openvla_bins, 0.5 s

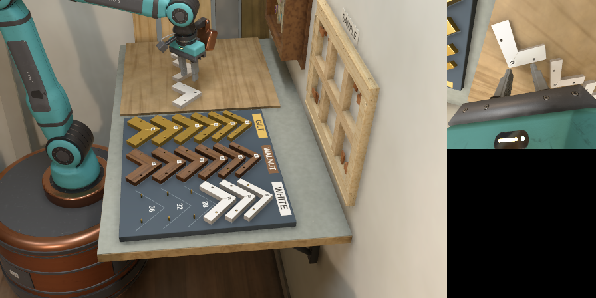R -107 -236 1681, 4 75 66, -76 -40 51, 38. Camera 946, 0 -78 -62

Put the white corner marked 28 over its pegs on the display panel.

118 100 186 120 125 133 88
